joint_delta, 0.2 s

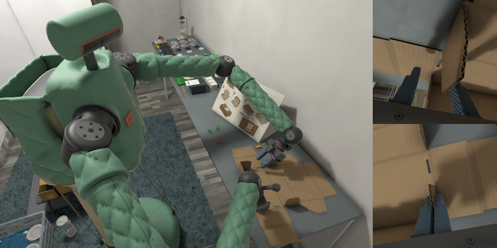R joints 62 53 -88 119 42 -69 -116, 701 -197 46, 42 7 -91, 17 -99 0, 2. L joints 79 24 -105 78 118 -87 -122, 745 45 41, -61 -11 -79, 17 -99 0, 45. Torso joints 741. Base. Camera 424 -737 989, -5 76 -65, 100 2 -5

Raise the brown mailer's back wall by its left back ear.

R501500500500504500499498 L487477513427512461457500 B500500500
